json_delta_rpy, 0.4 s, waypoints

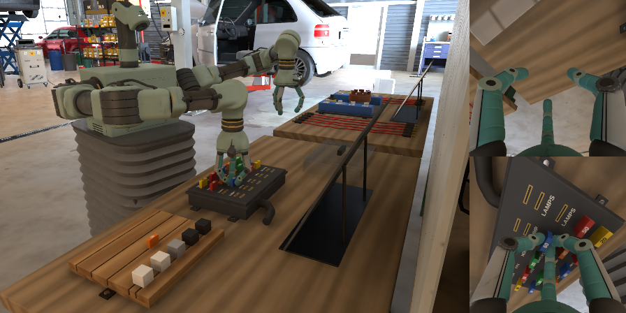R 492 19 925, 0 0 -100, -98 -21 0, 8, tips 0 -14 145, 7 8 144, -6 9 145. L 360 441 1041, 0 0 -100, 24 -97 0, 71, tips 0 43 146, 37 -22 146, -37 -22 146. Base. Camera 1135 -645 1334, -65 68 -34, 72 69 -1

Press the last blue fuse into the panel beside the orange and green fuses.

{"right": {"position": {"x": 0.1, "y": -1.2, "z": 12.1}, "grip": 0.07, "thumb": {"thumb_x": 0.0, "thumb_y": -1.2, "thumb_z": -0.6}, "index": {"index_x": 1.1, "index_y": 0.2, "index_z": -0.8}, "middle": {"middle_x": -0.9, "middle_y": 0.4, "middle_z": -1.0}}, "left": {"position": {"x": -0.5, "y": -0.4, "z": 0.4}, "rotation": {"roll": 0.0, "pitch": -0.1, "yaw": 0.0}, "index": {"index_x": 0.3, "index_y": -0.2, "index_z": 0.0}, "middle": {"middle_x": -0.3, "middle_y": -0.2, "middle_z": 0.0}}, "base": {"forward": -0.1, "left": 0.2, "turn_left": 0.0}}
